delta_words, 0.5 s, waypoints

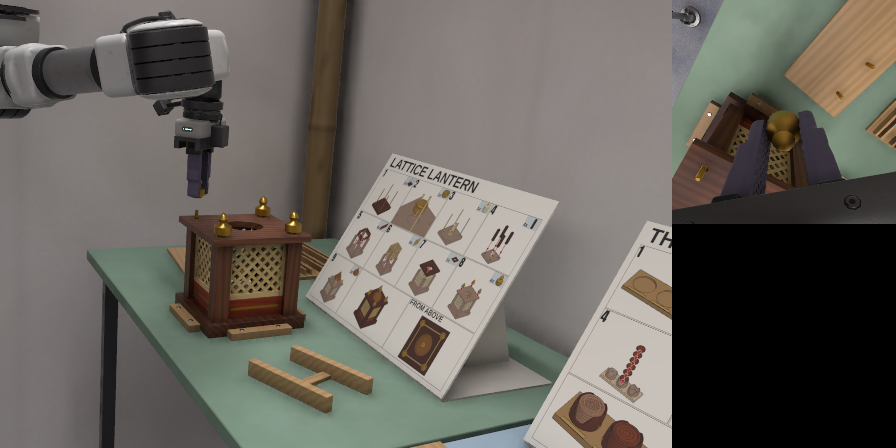R -218 238 1264, 0 100 0, 23 0 97, 25. Base. Camera 420, 2 22 98, 100 -9 0

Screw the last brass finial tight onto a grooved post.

R right 13 up 47 near 68 ccw 47 close 6 B500500500
